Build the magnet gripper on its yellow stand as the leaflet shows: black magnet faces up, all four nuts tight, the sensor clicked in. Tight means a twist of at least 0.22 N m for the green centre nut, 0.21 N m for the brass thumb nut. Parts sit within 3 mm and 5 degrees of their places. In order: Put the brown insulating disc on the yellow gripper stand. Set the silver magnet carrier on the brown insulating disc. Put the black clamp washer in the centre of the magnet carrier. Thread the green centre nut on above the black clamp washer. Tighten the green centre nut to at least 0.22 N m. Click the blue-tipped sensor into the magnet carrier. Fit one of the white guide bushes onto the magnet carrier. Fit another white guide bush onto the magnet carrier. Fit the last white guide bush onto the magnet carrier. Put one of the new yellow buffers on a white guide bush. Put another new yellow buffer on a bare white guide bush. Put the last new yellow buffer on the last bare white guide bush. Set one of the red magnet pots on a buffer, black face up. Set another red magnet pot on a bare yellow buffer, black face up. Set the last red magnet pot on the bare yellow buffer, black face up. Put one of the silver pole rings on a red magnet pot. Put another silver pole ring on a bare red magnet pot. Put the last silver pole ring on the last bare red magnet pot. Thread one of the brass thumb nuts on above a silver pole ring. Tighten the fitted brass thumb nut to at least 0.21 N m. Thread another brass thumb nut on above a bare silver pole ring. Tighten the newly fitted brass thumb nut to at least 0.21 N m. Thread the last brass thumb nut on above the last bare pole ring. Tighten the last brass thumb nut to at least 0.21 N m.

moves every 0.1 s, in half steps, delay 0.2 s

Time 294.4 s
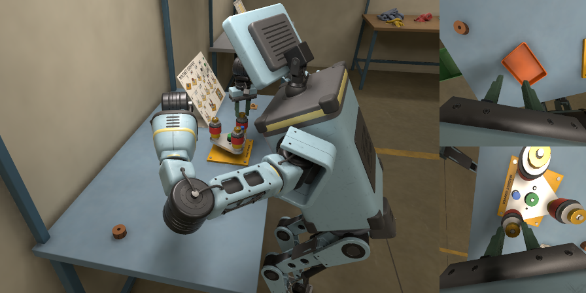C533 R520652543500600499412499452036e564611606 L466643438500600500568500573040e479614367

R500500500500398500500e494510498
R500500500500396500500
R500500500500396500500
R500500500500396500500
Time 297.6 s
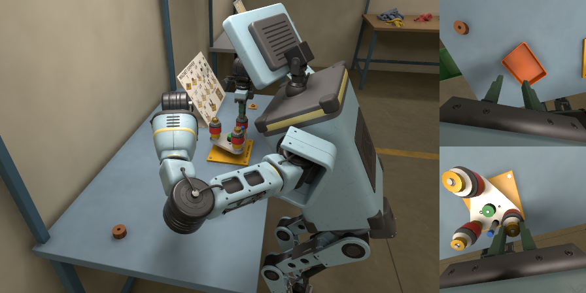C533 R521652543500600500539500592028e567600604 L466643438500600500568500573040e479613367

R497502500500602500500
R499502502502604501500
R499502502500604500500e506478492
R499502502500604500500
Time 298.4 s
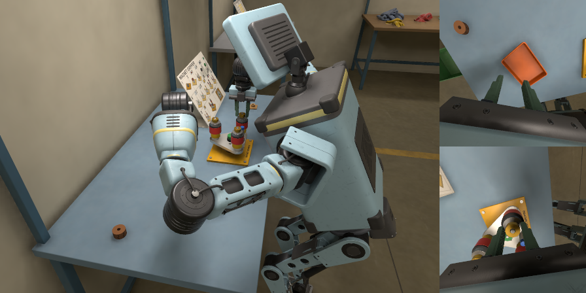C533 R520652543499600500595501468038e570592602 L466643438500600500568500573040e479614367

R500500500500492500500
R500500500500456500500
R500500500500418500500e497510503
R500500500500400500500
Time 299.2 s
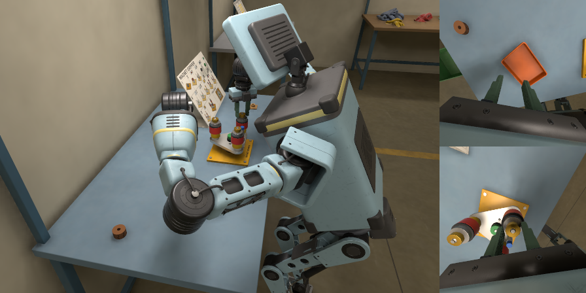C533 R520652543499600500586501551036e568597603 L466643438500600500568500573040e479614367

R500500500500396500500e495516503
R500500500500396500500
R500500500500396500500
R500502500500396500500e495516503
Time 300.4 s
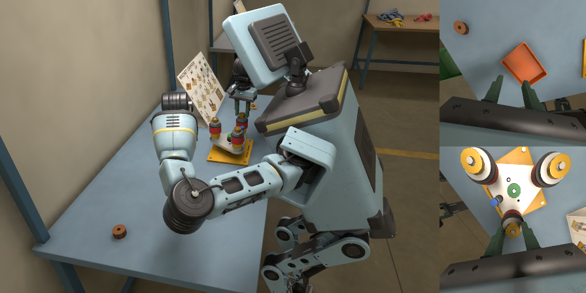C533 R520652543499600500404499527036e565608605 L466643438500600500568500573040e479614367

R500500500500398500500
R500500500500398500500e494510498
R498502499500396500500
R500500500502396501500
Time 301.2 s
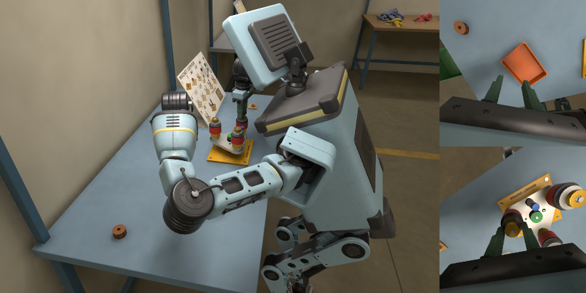C533 R520652543499600500471500404036e562614606 L466643438500600500568500573040e479614367

R500500500500402500481
R500500500500440500500
R500502500500478500500
hold
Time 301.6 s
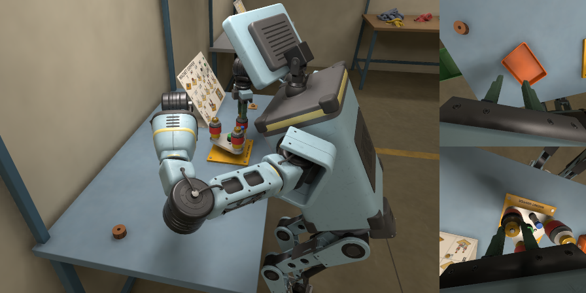C533 R520652543499600500532500405029e562616606 L466643438500600500568500573040e479614367

hold
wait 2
R501502498500544500500
R501502498500588500500e506486502
R501502498500604500500
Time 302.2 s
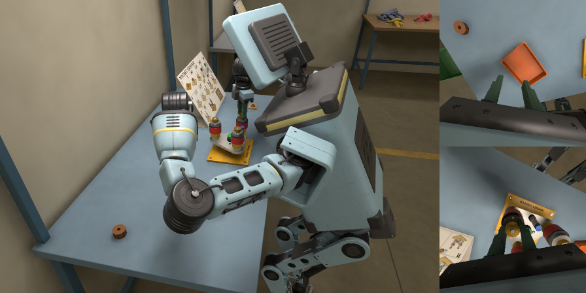C533 R520652543499600500533500406028e561617606 L466643438500600500568500573040e479614367

R501502498500604500500e506484499
R500502497500606500500
R500502497500606500500e506480499
R500502497500606500500
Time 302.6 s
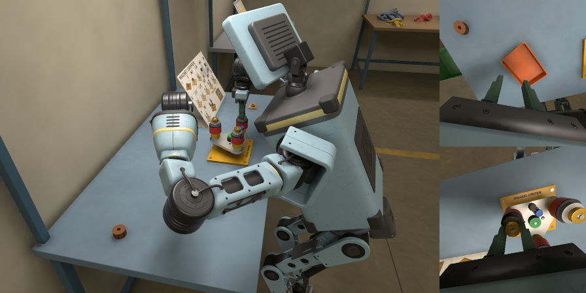C533 R520652543499600500459500409028e563613606 L466643438500600500568500573040e479613367

R500502497500606500500
R500502497500604500500
R500502497500604500500e506482499
R500502497499606502500
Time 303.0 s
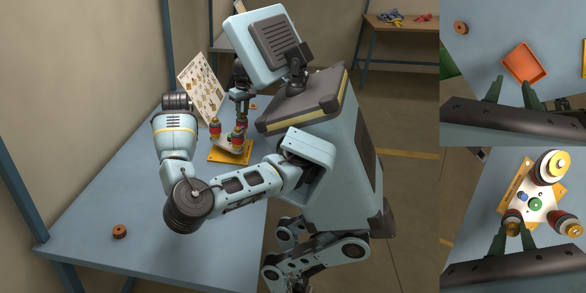C533 R520652543499600500411499455028e563611606 L466643438500600500568500573040e479614367

R500502497499606502500
R500502497499606502500e507482498
R498502496499604502500
R498502496499604502500
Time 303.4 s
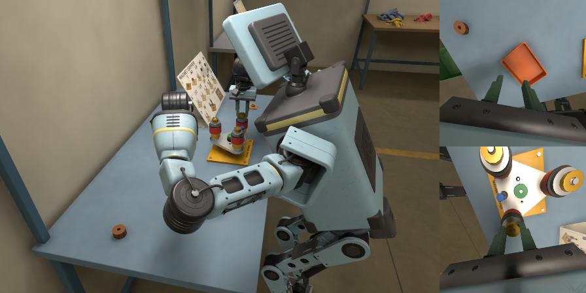C533 R521652543500600500408500540028e565606605 L466643438500600500568500573040e479613367

R497502497500606500500e506484499
R498502499500606500500
R498502499500606500500
R498502499500606500500e504484495
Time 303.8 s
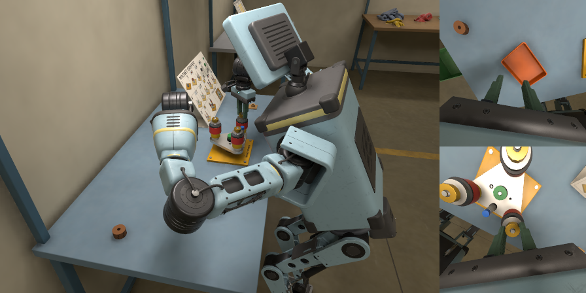C533 R521652543500600500454500589028e566604605 L466643438500600500568500573040e479613367

R498502499502604501500
R498502499502604501500e505482497
R497502500500604500500
R497502500500604500500e507478495
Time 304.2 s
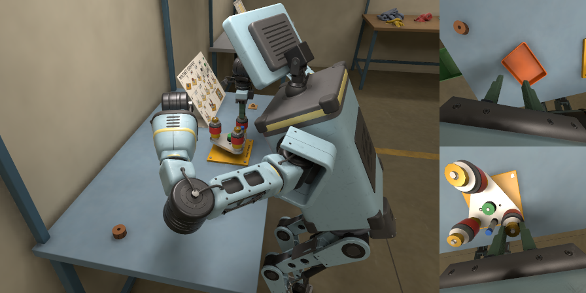C533 R521652543500600500530500595028e567601604 L466643438500600500568500573040e479614367

R497502500500604500500
R499502502500604500500
R499502502500604500500e506478492
R499502502500604500500
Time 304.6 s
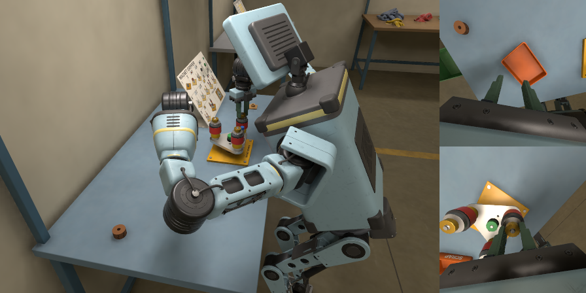C533 R521652543499600500588501547028e568596603 L466643438500600500568500573040e479613367

R499502502500596500510
R499502502500560500508
R500502500500522500500
hold
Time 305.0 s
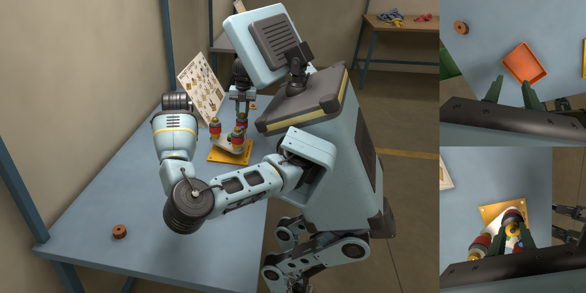C533 R520652543499600500596501473034e570593602 L466643438500600500568500573040e479614367

R500498500500492500500
R500498500500456500500
R500500500500418500500
R500502500500400500500e495514503
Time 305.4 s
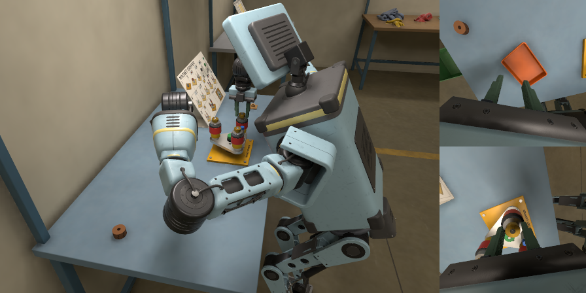C533 R520652543499600500595501470036e569593602 L466643438500600500568500573040e479613367

R500500500500396500500
R500500500500396500500
R500500500500396500500
R500500500500396500500e495514503
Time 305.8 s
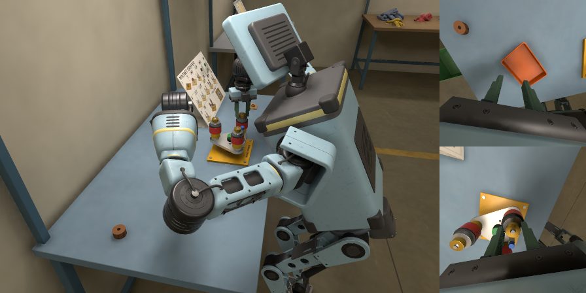C533 R520652543499600500591501542036e568597604 L466643438500600500568500573040e479614367

R500500500500396500500
R500500500500396500500
R500502500500396500500e495518503
R500500500500396500500
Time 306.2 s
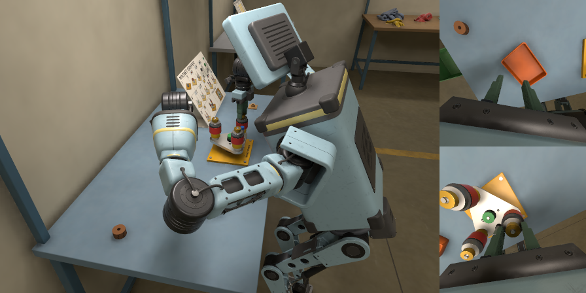C533 R520652543499600500535501594036e567601605 L466643438500600500568500573040e479613367

R500500500500398500500e494512501
R500500500500398500500
R500500500500398500500
R500500500500396500500e493514499
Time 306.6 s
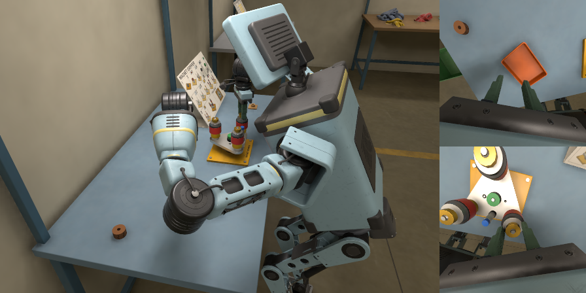C533 R520652543499600500468500595036e566603605 L466643438500600500568500573040e479614367

R500500500502396501500
R498500499502396501500
R500502500500396500500e496514502
R500500500500396500500
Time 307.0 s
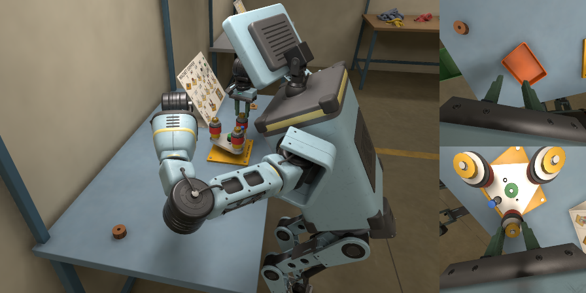C533 R520652543499600500407499536036e564608605 L466643438500600500568500573040e479614367

R500500500500396500500
R500500500500398500500e494516501
R500500500500398500500
R500500500500396500500e494510498
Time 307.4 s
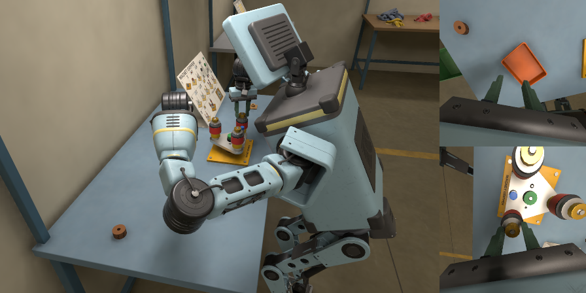C533 R520652543499600500405499469036e564611606 L466643438500600500568500573040e479614367

R500500500500396500500
R500500500500398500500
R500500500500396500500e496516502
R500500500502396501500
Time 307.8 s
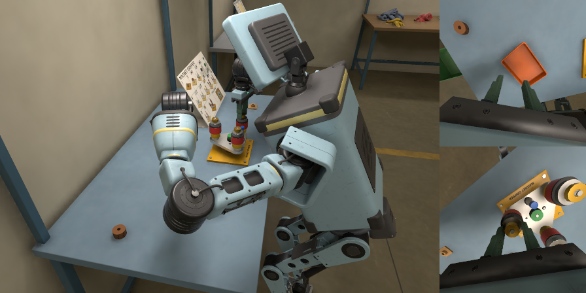C533 R520652543500600500462499407036e562615606 L466643438500600500568500573040e479613367

R500500500502404501481
R500500500500440500500e499508502
R500502500498478499500
hold
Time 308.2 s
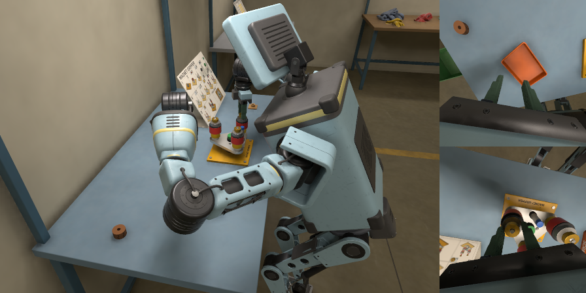C533 R520652543499600500533501405029e561617606 L466643438500600500568500573040e479614367

hold
hold
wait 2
R500500497500544500500
R500500497500588500500e503486500
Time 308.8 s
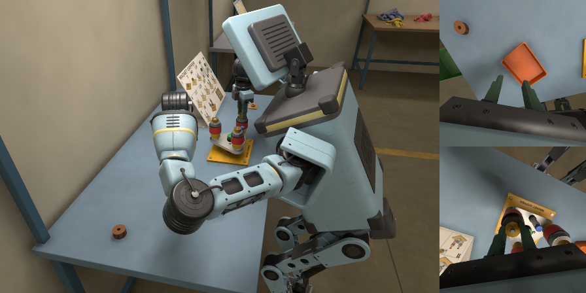C533 R520652543499600500537500407028e561617606 L466643438500600500568500573040e479614367

R500500497500606500500
R500502497500606500500e506482499
R500502497499606502500
R500502497499608502500
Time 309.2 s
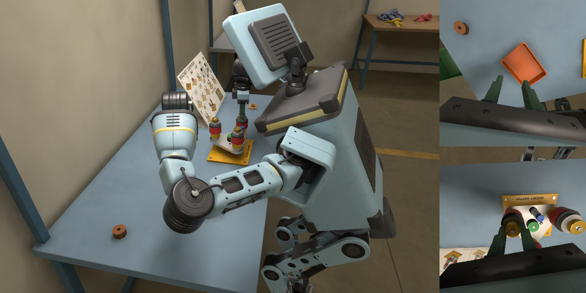C533 R520652543499600500486500401028e562615605 L466643438500600500568500573040e479613367

R500502497499606502500e506486499
R500502497499606502500
R500502497499606502500e508480499
R500502497499606502500
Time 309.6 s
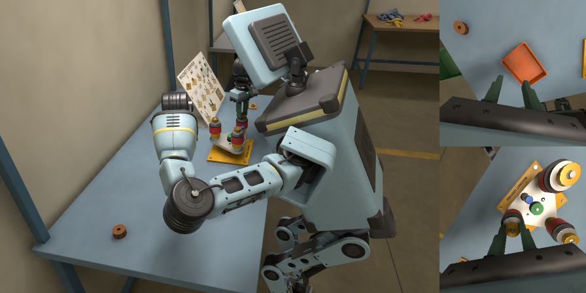C533 R520652543499600500414500449028e563611606 L466643438500600500568500573040e479614367

R500502497499608502500
R500502497499606502500
R500502497499606502500e507482498
R500502497499608502500
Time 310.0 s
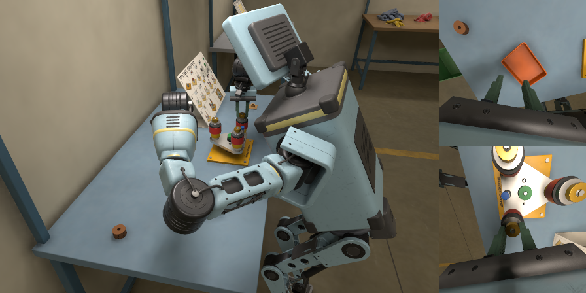C533 R521653543500600500401500515028e564608605 L466643438500600500568500573040e479614367

R498502499499608502500
R498502499499606502500e507480495
R498502499502606501500
R498502499502608501500
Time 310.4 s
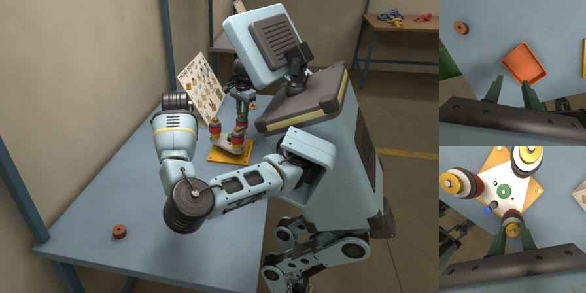C533 R521653543500600500442500581028e566605605 L466643438500600500568500573040e479614367

R498502499502606501500
R498502499502604501500e507480498
R498502499502604501500
R498502499502606501500
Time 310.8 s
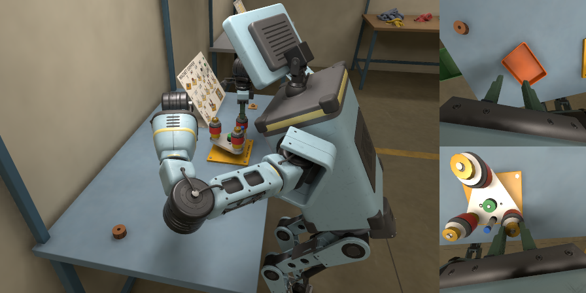C533 R521653543500600500526500596028e567600604 L466643438500600500568500573040e479614367

R498502499500606500500
R497502500500602500500e507480495
R499502502500584500500
R499502502500562500500
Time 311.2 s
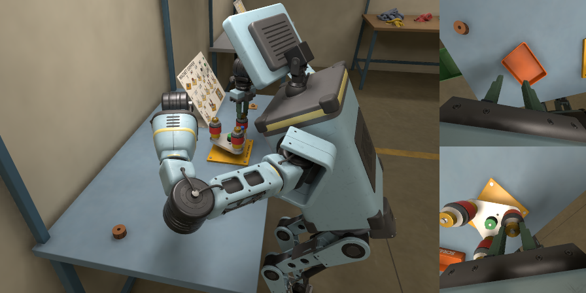C533 R521653543499600500587501549028e568597603 L466643438500600500568500573040e479614367

R500502500500534500500
R500502500500514500500
hold
hold
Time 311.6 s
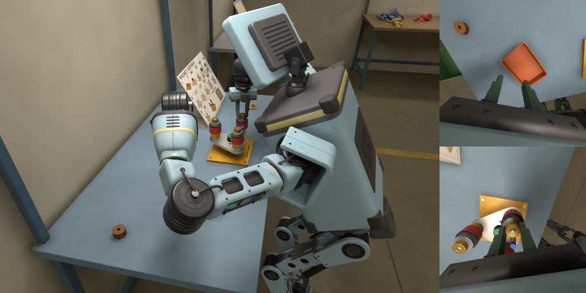C533 R520653543499600500599501515028e569595603 L466643438500600500568500573040e479614367

R499502502500502500512
hold
hold
hold
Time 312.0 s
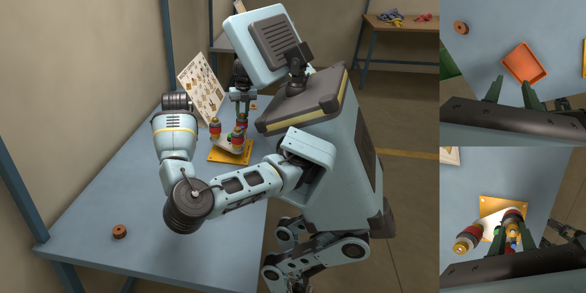C533 R520653543499600500599501514040e569595603 L466643438500600500568500573040e479614367

hold
hold
R500476500
R501456506500500500530
R499454533
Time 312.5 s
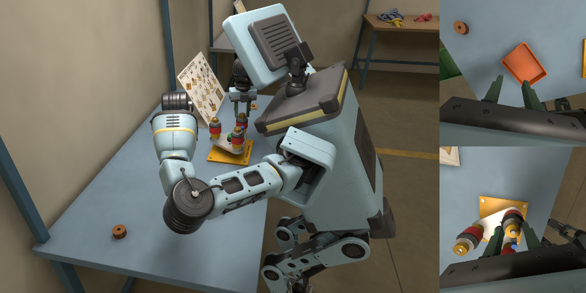C533 R520651543499600500599501513040e569595603 L466643438500600500568500573040e479614367

R497466562
R496478579501500498500e546512519
R498486583e546516519
R497490567e536512513
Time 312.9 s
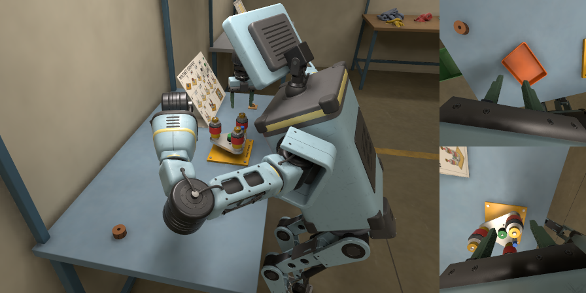C533 R520643554500600500599500513070e577595606 L466643438500600500568500573040e479614367

R499494546
R500496523
hold
R499500502
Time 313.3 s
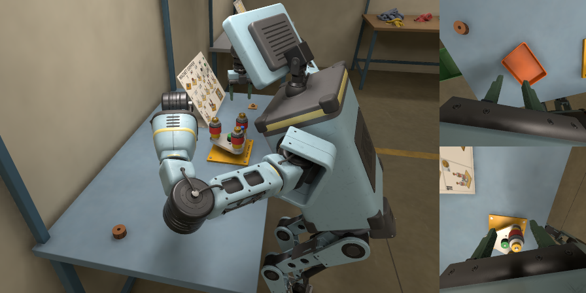C533 R520642565500600500599500513070e582597608 L466643438500600500568500573040e479614367

hold
hold
hold
hold
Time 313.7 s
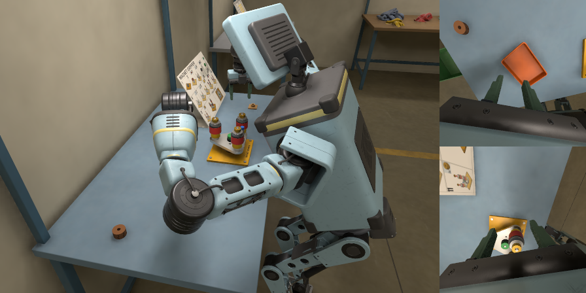C533 R520642565500600500599500513070e583598608 L466643438500600500568500573040e479614367

hold
hold
hold
hold
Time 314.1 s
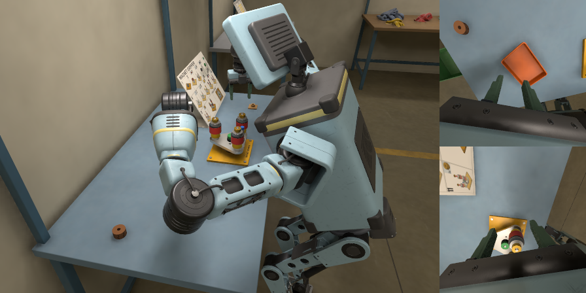C533 R520642565500600500599500513070e583598608 L466643438500600500568500573040e479614367

done
